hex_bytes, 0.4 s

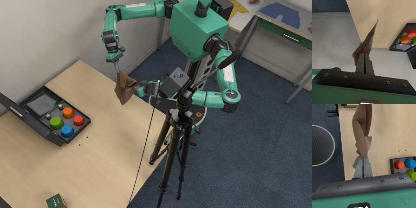R -119 1108 1031, 25 88 -40, -51 -23 -83, 2. L 6 1110 902, -49 66 56, -76 -1 -65, 2. Base. Camera 1418, 9 81 58, 99 -11 0

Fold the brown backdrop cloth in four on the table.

77673E8B474C9429D3D7E7307F36BA820A2681EFFF800800800
